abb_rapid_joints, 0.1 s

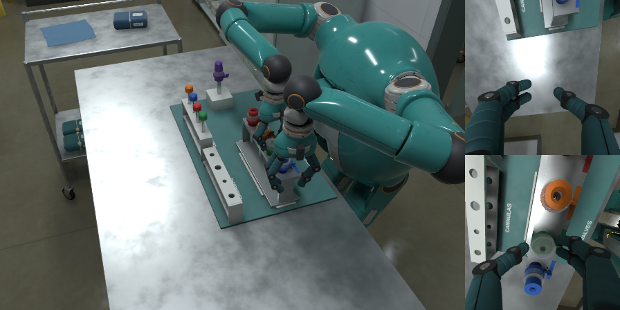R joints 114 27 -76 103 -78 85 83, 336 83 153, 0 1 -100, -96 -29 0, 42, tips 0 -30 145, 12 29 146, -12 29 147. L joints 95 92 -58 111 -70 102 -145, 400 337 251, 1 0 -100, -99 17 -1, 34, tips 0 26 145, 12 -25 147, -12 -25 146. Torso joints 465. Base. Camera 743 970 945, -23 -72 -65, -95 31 0
T_ROB_R: MoveAbsJ [114.1,26.5,-76.4,102.9,-77.8,85.2,83.0], vmax, fine, tool0;
T_ROB_R: g_MoveTo 42.2;
T_ROB_R: Set_thumb [0.0,-30.1,145.0];
T_ROB_R: Set_index [11.5,29.1,146.3];
T_ROB_R: Set_middle [-11.5,29.4,146.6];
T_ROB_L: MoveAbsJ [94.8,92.3,-58.4,111.2,-70.2,101.6,-145.2], vmax, fine, tool0;
T_ROB_L: g_MoveTo 34.3;
T_ROB_L: Set_thumb [0.0,26.2,145.3];
T_ROB_L: Set_index [11.5,-25.4,146.8];
T_ROB_L: Set_middle [-11.5,-25.0,146.5];
Set_torso [464.8];
Set_base [0.0,0.0,0.0];

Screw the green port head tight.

T_ROB_R: MoveAbsJ [112.5,25.9,-74.5,102.9,-79.4,87.2,54.7], vmax, fine, tool0;
T_ROB_R: g_MoveTo 43.5;
T_ROB_R: Set_thumb [0.0,-30.2,144.9];
T_ROB_R: Set_middle [-11.5,29.7,146.6];
T_ROB_L: g_MoveTo 34.1;
T_ROB_L: Set_index [11.5,-25.2,146.4];
T_ROB_L: Set_middle [-11.5,-24.8,146.4];
Set_base [0.1,0.0,0.0];
